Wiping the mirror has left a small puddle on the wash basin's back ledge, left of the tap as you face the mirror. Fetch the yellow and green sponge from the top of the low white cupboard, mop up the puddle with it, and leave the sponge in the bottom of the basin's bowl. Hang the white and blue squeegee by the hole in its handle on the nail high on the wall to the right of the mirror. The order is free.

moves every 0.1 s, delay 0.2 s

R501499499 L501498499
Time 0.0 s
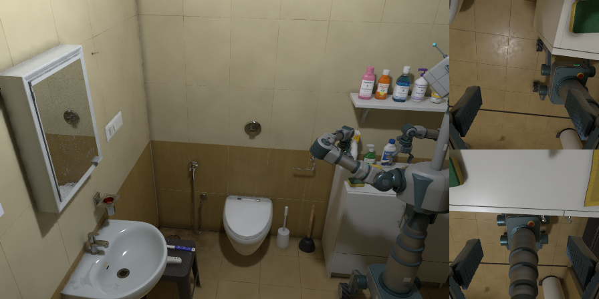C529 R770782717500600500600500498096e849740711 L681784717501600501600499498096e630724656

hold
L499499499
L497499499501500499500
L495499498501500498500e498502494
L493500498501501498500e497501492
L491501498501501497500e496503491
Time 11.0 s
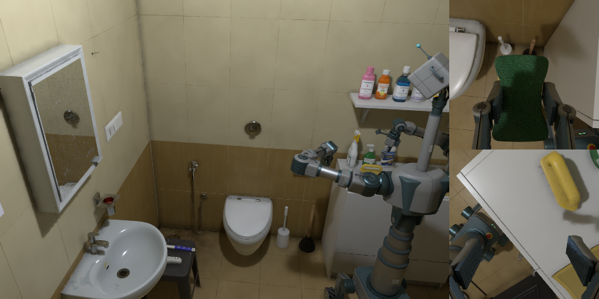C529 R742776731486598511562500578096e820745713 L651801734501587549600500498045e594747644

B487564548
B486567550
B485569551
B485571552
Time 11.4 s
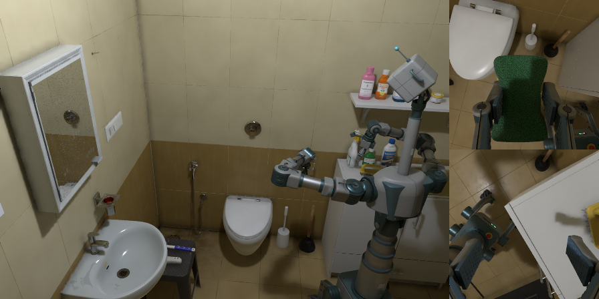C529 R700776721485598509551500586096e779745714 L610801712494587549599500512045e565747613

B485571552
B485569552
B485567550
B486565548
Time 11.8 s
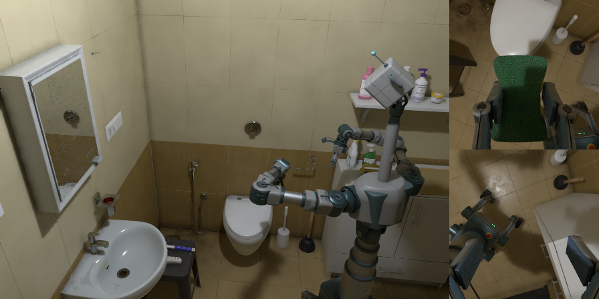C529 R649777700484598506535500594096e734745709 L561801675486587547596500529045e538747576

B487562546
B488558544
B489554540
B490549536
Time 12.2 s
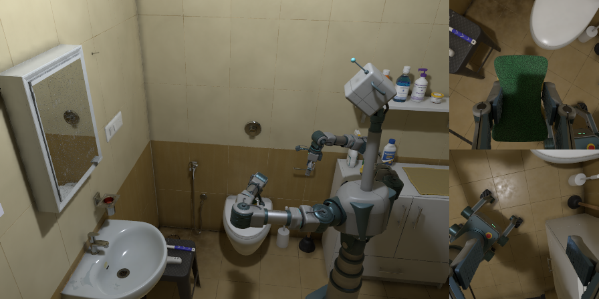C529 R611776677483599504521500598096e695745698 L529801640479587545591500542045e520747539

B491543532
B493536527
B494529522
B496522517
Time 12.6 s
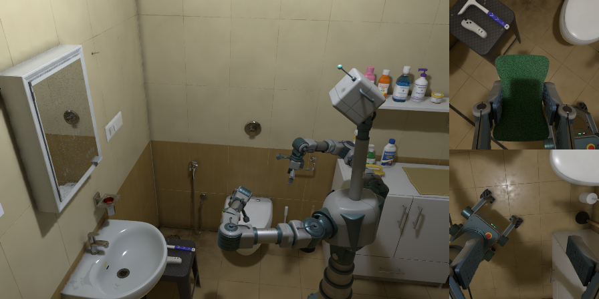C529 R590776659483599502512500599096e670745687 L511801615475587543586500550045e510747512

B497515511
B499508505
B502503504
B509502508
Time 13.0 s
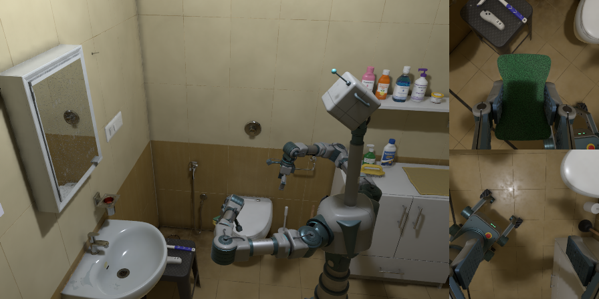C529 R580776650483598502508500600096e661746682 L503801602473587541584500554045e507747502

B517503515
B526506523
B534509531
B542511538
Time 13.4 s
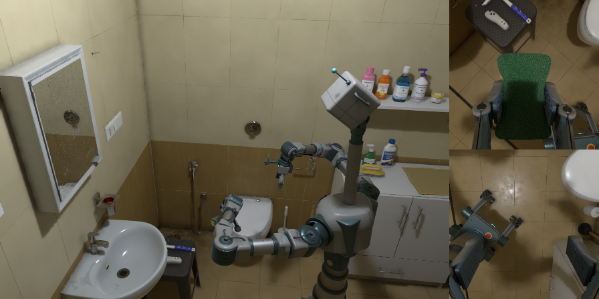C529 R571776653482598500504500600096e649745687 L497800601471587540582501558045e504747500

B548513544
B554514550
B559515554
B562516558
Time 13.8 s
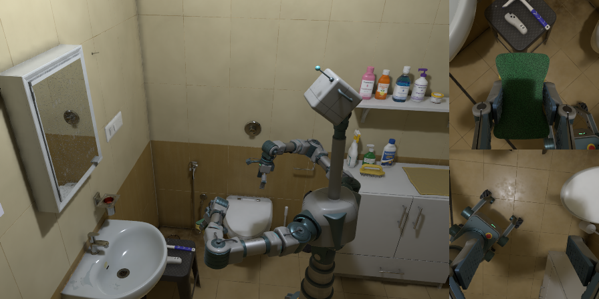C529 R541776654482598498490500600096e613745698 L473800593466587536573501568045e495747493

B565517560
B567518562
B567519563
B566519562
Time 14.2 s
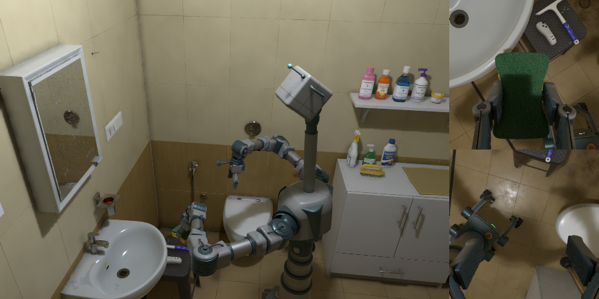C529 R505776651483598495475500597096e563745707 L448800580461587530562501579045e484747484

B565518560
B562517558
B558516554
B554514550
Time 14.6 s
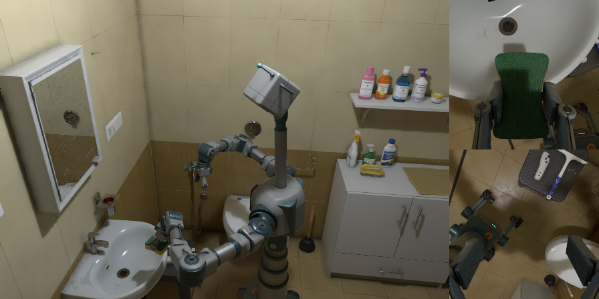C529 R459777638485598492455500590096e511745705 L418801557456587521544500590045e475747471

B548512545
B541510538
B533508531
B526506524
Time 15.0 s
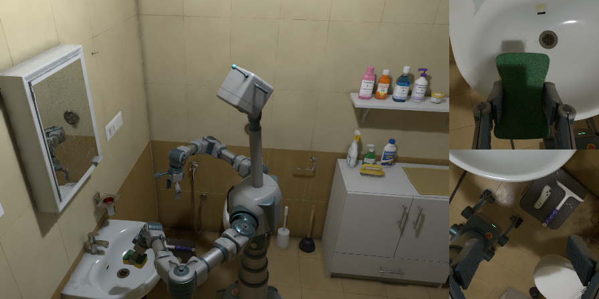C529 R433777625486599490445500583096e473745698 L403801540454587516533500595045e469747462

B518504516
B509502508
hold
hold
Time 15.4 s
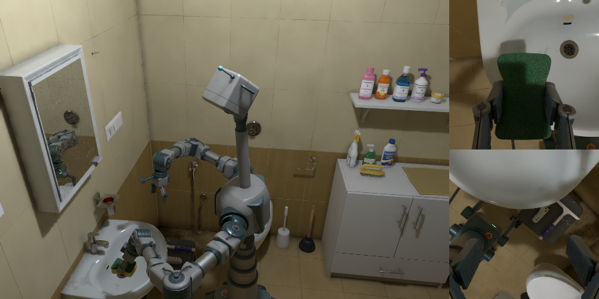C529 R420777617486599490439500579096e459745695 L395801530453587513526500596045e467747458

hold
hold
hold
hold
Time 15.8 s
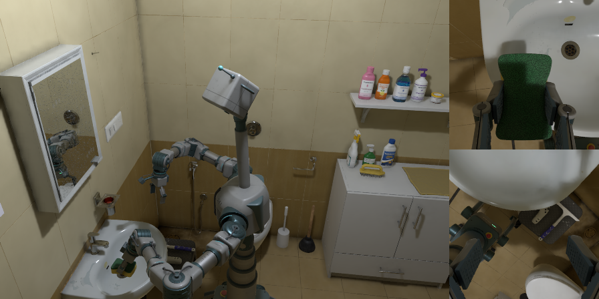C529 R421776618486598489439500580096e459745695 L396800531452587513526500596045e467747458

hold
hold
hold
L492502501500499500500
